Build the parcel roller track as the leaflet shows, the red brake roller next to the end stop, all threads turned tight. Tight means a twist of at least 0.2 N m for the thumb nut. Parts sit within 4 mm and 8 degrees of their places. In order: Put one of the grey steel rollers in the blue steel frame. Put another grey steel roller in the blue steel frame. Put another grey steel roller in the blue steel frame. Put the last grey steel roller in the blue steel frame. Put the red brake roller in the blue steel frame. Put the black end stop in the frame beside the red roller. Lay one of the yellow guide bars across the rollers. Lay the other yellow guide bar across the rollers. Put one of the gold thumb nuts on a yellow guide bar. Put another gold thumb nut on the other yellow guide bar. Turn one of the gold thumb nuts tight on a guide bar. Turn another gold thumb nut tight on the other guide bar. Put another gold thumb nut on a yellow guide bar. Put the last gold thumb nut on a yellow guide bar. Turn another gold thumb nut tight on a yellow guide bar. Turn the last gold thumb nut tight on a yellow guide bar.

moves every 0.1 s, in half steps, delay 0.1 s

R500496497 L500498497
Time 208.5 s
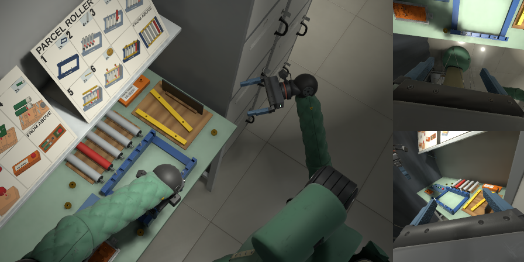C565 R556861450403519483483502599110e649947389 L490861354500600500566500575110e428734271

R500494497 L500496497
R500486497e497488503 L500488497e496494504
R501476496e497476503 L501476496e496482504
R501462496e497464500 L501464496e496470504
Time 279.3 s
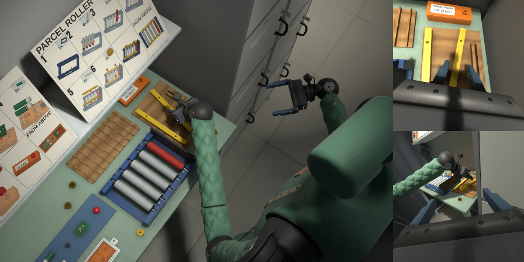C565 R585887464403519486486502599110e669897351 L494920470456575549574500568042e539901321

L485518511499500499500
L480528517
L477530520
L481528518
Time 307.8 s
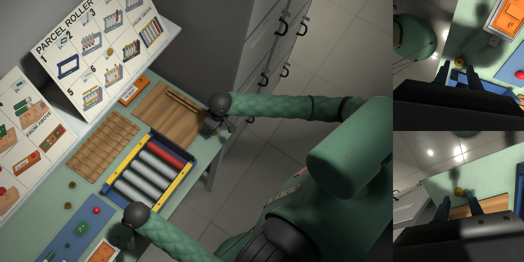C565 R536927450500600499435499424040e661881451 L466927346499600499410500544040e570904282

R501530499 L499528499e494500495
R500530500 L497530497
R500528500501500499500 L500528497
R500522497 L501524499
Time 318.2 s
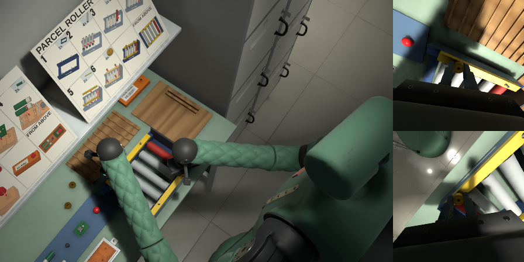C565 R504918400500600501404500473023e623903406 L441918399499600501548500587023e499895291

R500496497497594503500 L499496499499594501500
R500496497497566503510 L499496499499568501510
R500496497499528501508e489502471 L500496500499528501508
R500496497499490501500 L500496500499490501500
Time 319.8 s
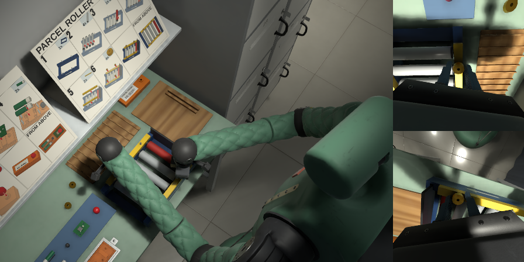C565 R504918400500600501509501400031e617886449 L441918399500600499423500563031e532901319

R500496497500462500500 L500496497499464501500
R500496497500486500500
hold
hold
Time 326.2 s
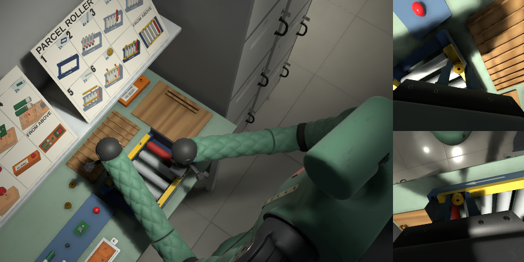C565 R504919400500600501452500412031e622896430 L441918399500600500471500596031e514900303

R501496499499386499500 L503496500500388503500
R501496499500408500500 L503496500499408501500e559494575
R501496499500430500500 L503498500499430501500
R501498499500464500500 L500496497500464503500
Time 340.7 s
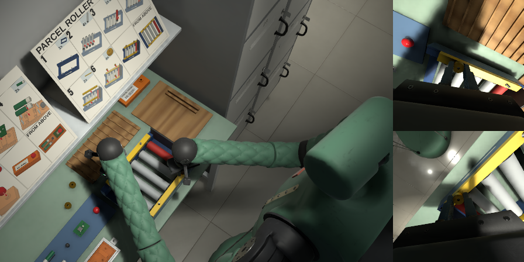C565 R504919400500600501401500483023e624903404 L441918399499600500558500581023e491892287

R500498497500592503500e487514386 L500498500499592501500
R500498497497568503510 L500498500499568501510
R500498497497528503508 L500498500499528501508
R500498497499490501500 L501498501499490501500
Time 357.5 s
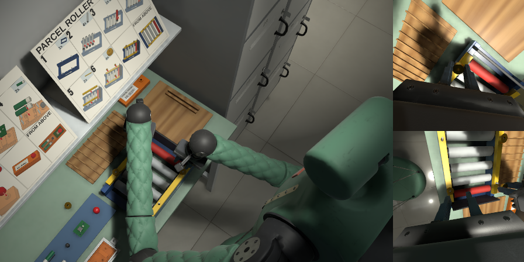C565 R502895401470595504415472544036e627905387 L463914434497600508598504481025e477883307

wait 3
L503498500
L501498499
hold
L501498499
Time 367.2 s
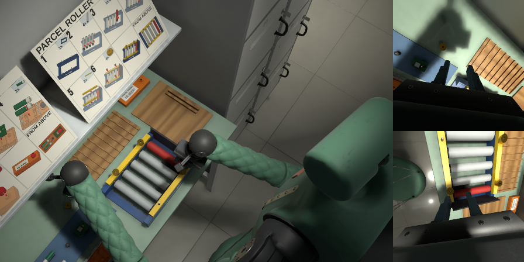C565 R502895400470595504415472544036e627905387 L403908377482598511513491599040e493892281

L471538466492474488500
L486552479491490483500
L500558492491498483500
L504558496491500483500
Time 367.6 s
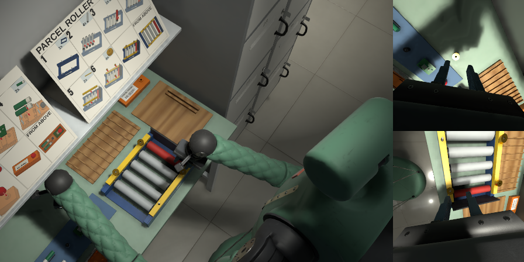C565 R502895400470595504415472544036e627905387 L397917371491599504494495600040e492892285

L507548498492500488500
L506530500494500492500
L506512500498500496500
hold
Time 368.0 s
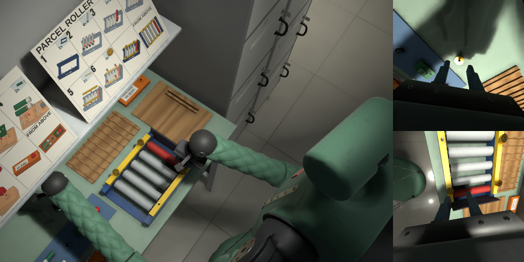C565 R502896400470595504415472544036e627905387 L398926370499600499493500600040e491892287

L501496499
hold
L500502500
L499512501
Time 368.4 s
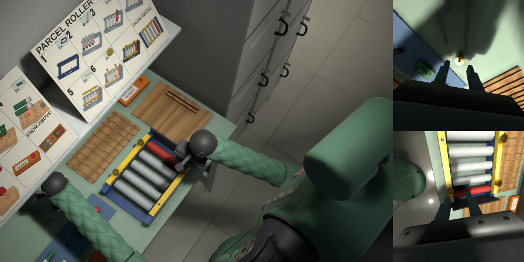C565 R502895400470595504415472544036e627905387 L397927370499600500493500600040e491892287

L497522500
L497528500
L499528499
L500522500
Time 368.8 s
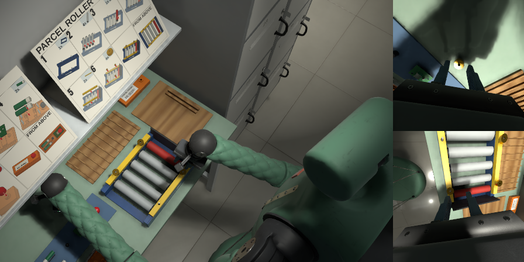C565 R502895401470595504415472544036e627905387 L396931370499600500493500600040e491892287

L501514501
hold
L503498500
L503496500500500500474
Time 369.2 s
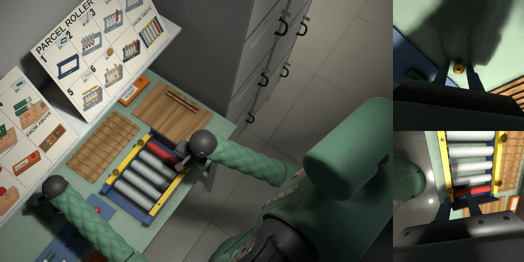C565 R502895400470595504415472544036e627905387 L396935370499600500493500600040e492892288

hold
L503496500
hold
hold
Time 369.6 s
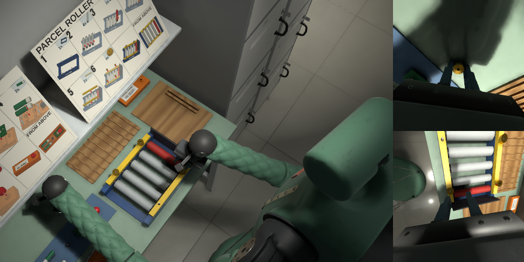C565 R502895400470595504415472544036e627905387 L396935370500600500493500600025e492892288

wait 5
L503494500
hold
hold
hold
R495500506501494499504 L503478500
R485504513504486496500 L507458501
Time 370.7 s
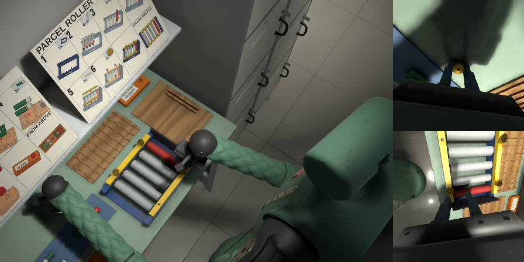C565 R502896400470595504415472543036e627905387 L396935370500600500493500600025e491892287

R474508523507478493500 L526438502
R466512529507472490500 L550434502501500501500
R459514533508468488500 L578442500503500503500
R455514535509464490500e442484579 L599458501503500503500
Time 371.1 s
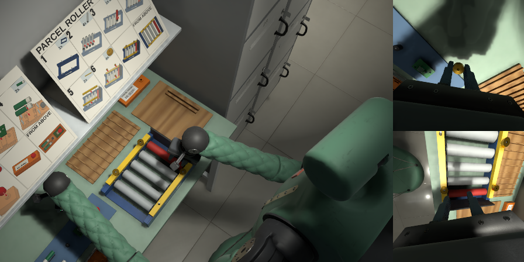C565 R495898405476597503407476527040e618904399 L403923370499600501493499600025e496894285

R454514533508464491500e443480578 L609474502503500503500e558524474
R454514536508464491500e444478574 L612480502503500503500
R454514533507464493500e448476566 L608482500503500503500
R451514536508464494500 L612484501503500503500
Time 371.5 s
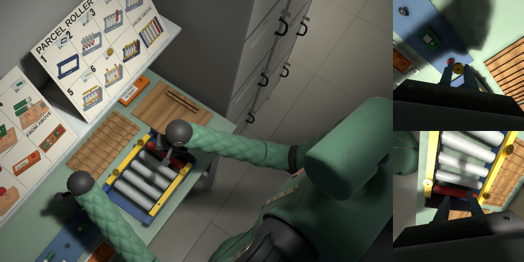C565 R485902413482598504402482501040e609899414 L424918370496600503493497600025e510899278

R451512536507464495500 L609484502503500503500
R452514535507464495500 L611484503504500501500
R455514535506462497500 L609482502503500503500
R458512532506462497500 L609482502503500503500
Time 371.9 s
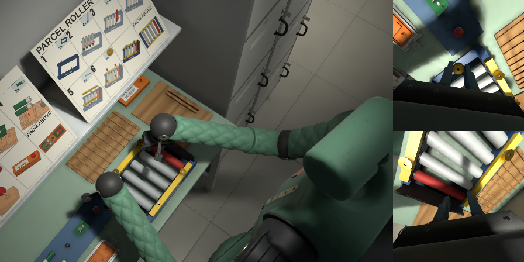C565 R476905419485599505403486478040e602896423 L444916370494600505493494600025e522902274

R460510529506462500500 L610484500503500503500
R464510524506464500500 L606486502503500503500
R470512521503470500500 L589490500
R471514523500478497500 L572496501
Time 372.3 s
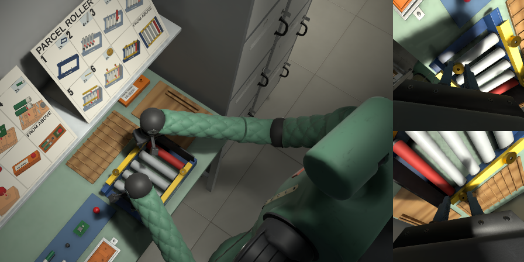C565 R466908426485599505414489450040e595889434 L468912370492599508493492599025e540904268

R477518517498488493500 L547504499496500496500
R484520512498496493500 L531510498493500493500
R492512506498500496500 L514506499
hold
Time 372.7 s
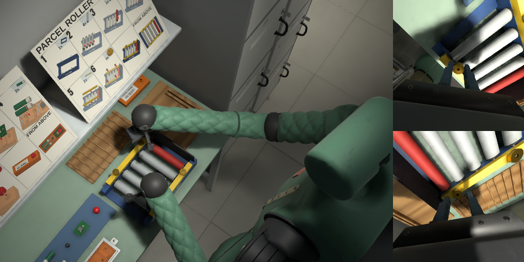C565 R462912429489599503418492444040e591887435 L476914370494600505493494600025e543904268

R501496499500500500500
R504496498 L504496498
hold
hold
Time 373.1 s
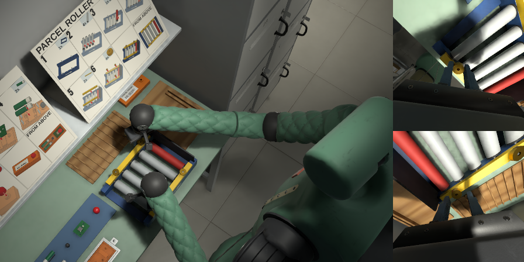C565 R462913429489599502418492444040e590887435 L477914370495600504493495600025e544904268

L501500501
hold
hold
L501498499
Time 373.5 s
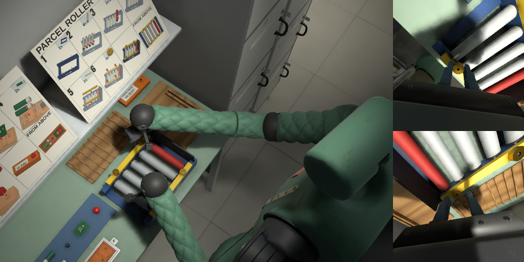C565 R462913429489599502418492444040e590887435 L477914370495600504493495600025e544904268

hold
hold
L503496500
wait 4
R504500498500500494500 L516498501497500497500
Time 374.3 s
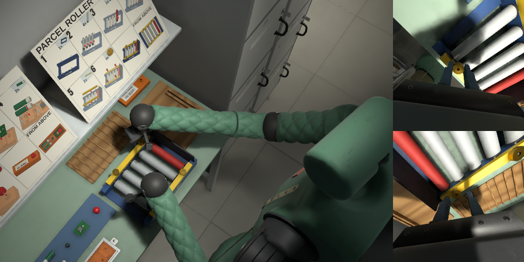C565 R462913429489599502418492444040e590887435 L477914370494600504493495600025e544904268

R506506500497500489500 L527500500494500492500
R506510500496500486500 L530502500494500492500
R506514500496500486500e475488504 L524504500495500493500
R504516498498500490500 L514506499
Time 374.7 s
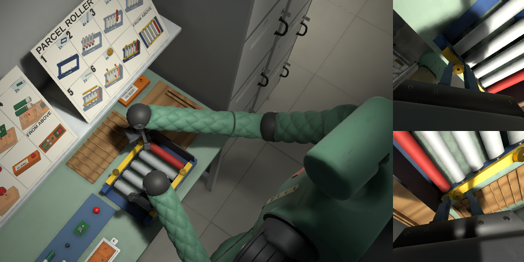C565 R462914429497600500417498444040e588886435 L481915370499600501493499600025e545904269

R504518501 L507510498499500499500
R504512501 L504510498
L503512500e490500499
hold
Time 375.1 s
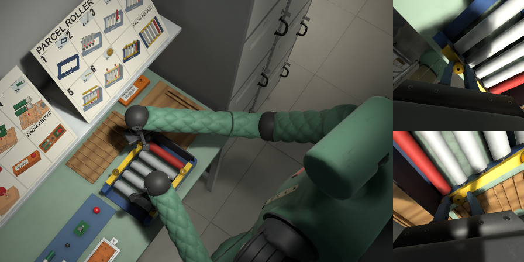C565 R462918429500600500417500444040e586886435 L482917370500600500493500600025e546904269

hold
hold
R501498501500512500475 L503500500500512500500
R500498500500528500500 L503498500500528500500
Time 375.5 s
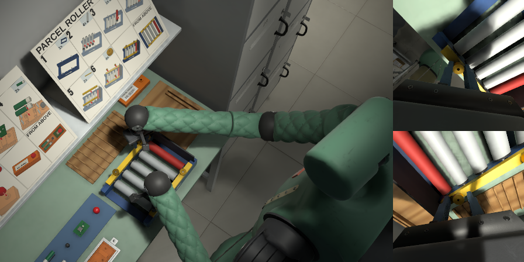C565 R462918429500600500417500444040e586886435 L482918370500600500494500600025e546904268

R501498499500562500500 L501498501500564500500
R503496497501594501500 L501498501500594500500
R503496497501612501500 L501498501501610501500
R501496496500616503500e482524403 L503498500501616501500
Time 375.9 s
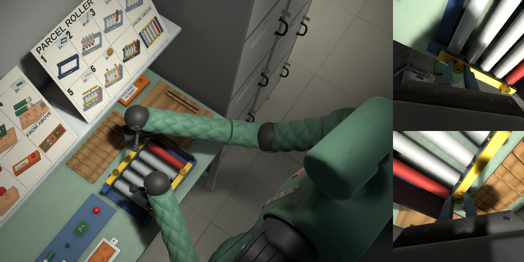C565 R462918430500600501400500502023e585891420 L482918370500600500551500586025e525900257

R501496496499614501500 L503498500501616501500
R501496499499614501500 L503498500500616500500
R500496497499598504500e474508412 L503498500500598500500
R500496497500574503510 L503498500500574500510
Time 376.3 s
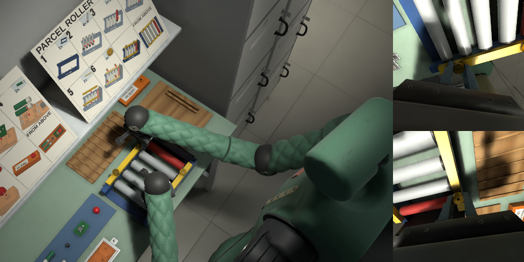C565 R463918430501600501424500565023e582894405 L482918370501600501594499533025e505892249

R501496499500534503508 L503498500500534500506
R501496499499490501500 L503498500500492500500
R503498503499442501500 L503498500499442501500
R503496500499406501500e513488590 L503498500499406501500
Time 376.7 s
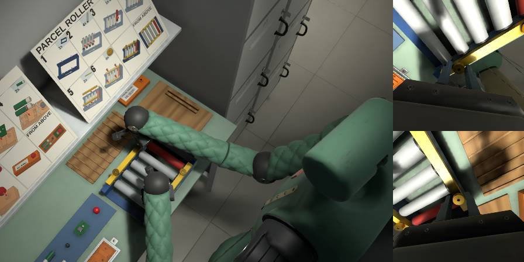C565 R462918429500600501428500570031e581895401 L482918370501600501596499527031e500889248

R504496501500388500500 L506498500499386501500
R504496501500384500500 L506498500500382500500
R503498500499384499500 L503498500499384501500
R501498499499386499500e501464600 L501498499499388501500
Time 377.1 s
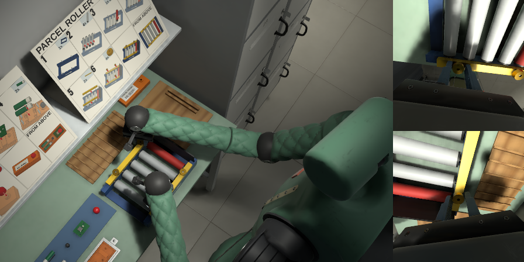C565 R463918429500600501400500507031e585892417 L482918370501600501556499583031e519897254

R500496500499402499500 L501498499499402501500
R501498501497428500483 L501498499499426501483
R503498500499468501500 L501498499499466501500
R503496497499510501500 L503496500499510501500
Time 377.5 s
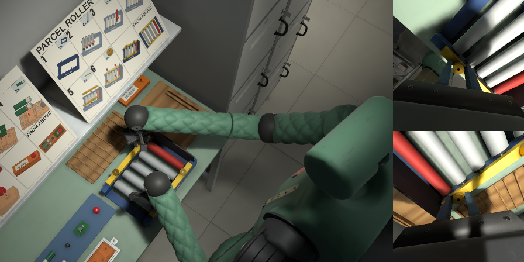C565 R462918430500600500415500448031e586886433 L482918370500600500497500600025e542903266

R501496499500560500500 L503496500501560501500
R501496499500596500500 L503496500501596501500
R503496497500612500500e484528410 L501496499500612500500
R501496499500618503500 L500496500500618500500
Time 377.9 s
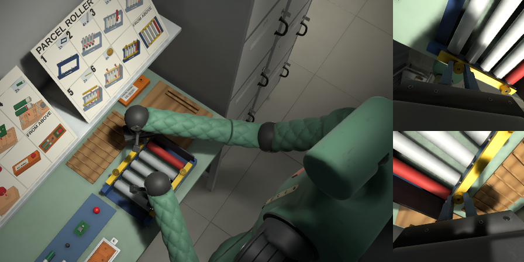C565 R462918430500600500400500490023e586889426 L482918370500600501542499591025e532901260

R501496499500618503500 L501496501500616500500
R501496499499616501500e474514398 L501496501501614501500
R501496499499598501500 L503496500500596500500
R501496499500574503510 L503496500500572500510
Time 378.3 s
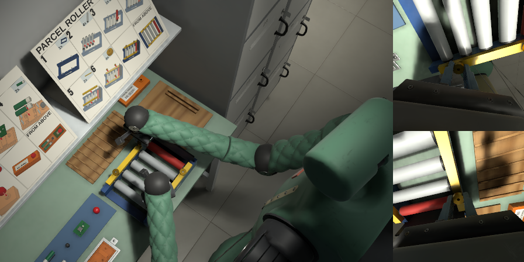C565 R463918430501600501429500570023e582895402 L482918370501600501597499526023e500889248

R501496499500534503508 L503496500500532500508
R500496500500494503500 L503496500499492501500
R501496501499444501500e507492558 L503496503499442501500
R504496501499408501500 L501498501500406500500
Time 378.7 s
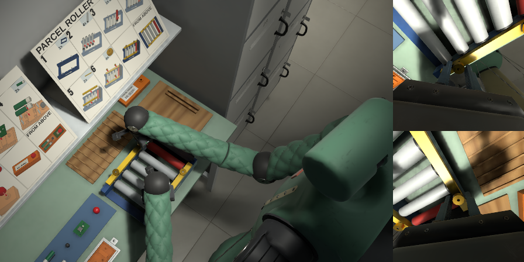C565 R462918429500600501433499574031e581895398 L482918370501600500598499520031e496887247

R504496501500390500500 L504498501500390500500e623556543
R503496500500384500500 L504498498499384501500
R503498500499384499500e504470606 L503498500499384501500
R503498500499386499500 L501498499499384501500
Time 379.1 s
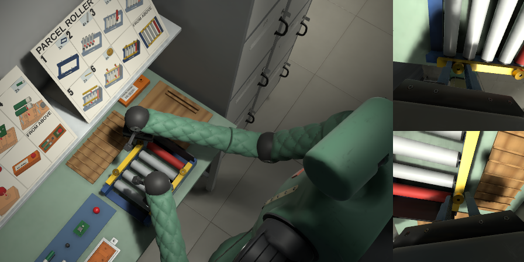C565 R462918429499600501400499506031e585892417 L482918370500600501556499583031e519897254

R501498501499404499500 L501498499499404501500
R500496500499428499483 L501498499499426501483
R501496499499470499500 L501498499499468501500
R503496497499510501500 L503498500499510501500
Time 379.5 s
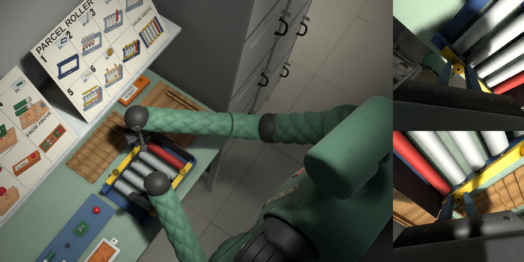C565 R462918429500600500415500448024e586886434 L482918370500600500497500600030e544904267

R501496499499558501500 L501498499501560501500
R501496499500594500500e489524428 L503498500503596500500
R501496499499612501500 L501498499500612500500
R501496499500618503500 L503498500500616500500
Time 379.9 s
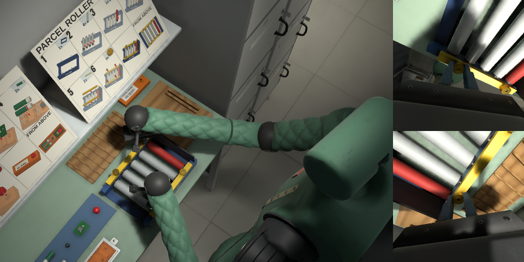C565 R462918429500600500400500491023e586889426 L482918370500600501543499590023e532901260

R501496499500616503500e478520399 L503498500500614500500
R501496499500614503500 L503498500501614501500
R501496499500598503500 L503498500501596501500
R501496499500576503510e477504433 L503498500500576500510
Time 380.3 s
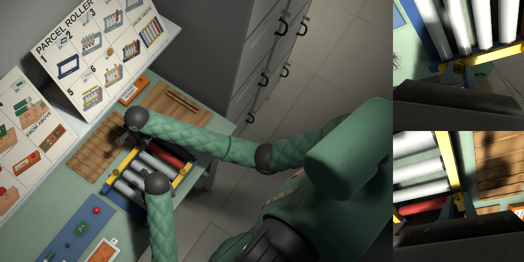C565 R462918429501600501423500564023e583894406 L482918370501600501594499533023e505891249

R501496499500536503508 L503496500500534500508
R501496501499492501500 L503496500499490501500
R503496503499442501500 L504496501499442501500
R504498501499406501500e513488590 L503498503500406500500
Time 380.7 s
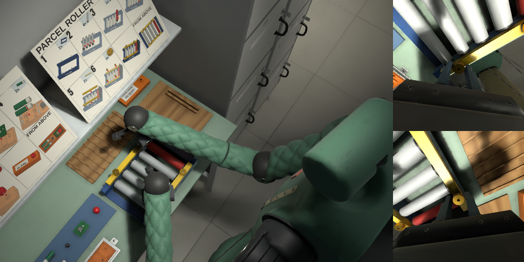C565 R462918429500600501434500575031e581895399 L482918370501600500598499520031e496888247

R504498501499388501500 L504498501500388500500
R503496503500384500500 L503498500499384501500
R500496500500386500500e504468600 L501498499499386501500
R501498499499388499500 L501498499499386501500
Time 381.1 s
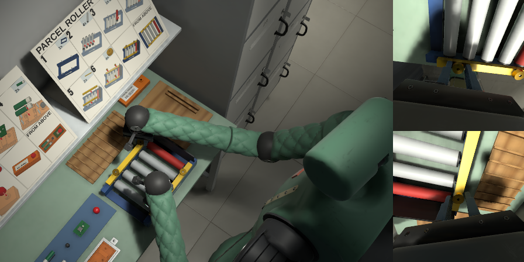C565 R462918429499600501400499497031e586891422 L482918370500600501548499588031e525899257

R503498500499402499500 L501498499499400501500
R503496500499424499500 L503498500499422501500
R503496500500456500500 L503498497499456501500
hold
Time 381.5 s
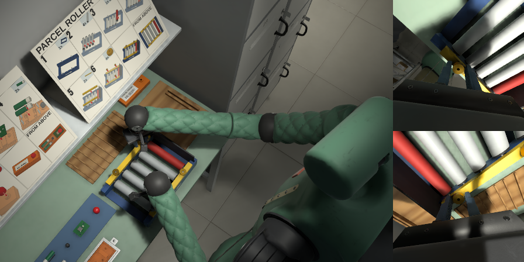C565 R462918429500600501417500445031e586886435 L482918370500600500494500600031e544904267

hold
hold
L501498501
hold
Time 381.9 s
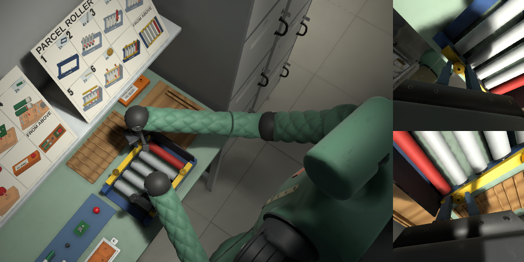C565 R462918429500600501417500444031e586886435 L482918370500600500494500600031e544904267

hold
L503496503
hold
hold
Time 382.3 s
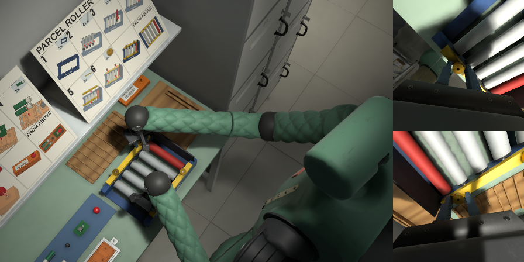C565 R462918429500600500417500444031e586886435 L482918370500600500494500600031e544904267

hold
R501496499500510500483 L503498500500510500483
R503496500499528501500 L503498500500528500500
R501498499499562501500e491516457 L501498499500562500500
R501498499500594500500 L501498501503594500500
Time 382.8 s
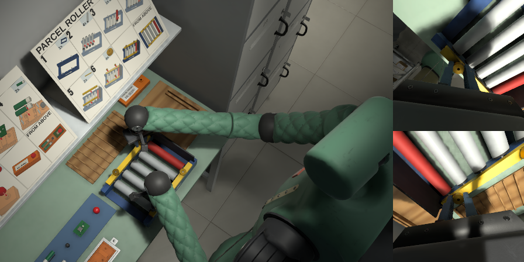C565 R462918429500600500410500456023e586888431 L482918370500600500507500600023e537903263

R501498499500612500500 L501498501501612501500
R501498499499616501500 L501498501501616501500
R501498499500616503500e478520402 L501498501500616500500
R503498500500614503500 L501498501500614500500
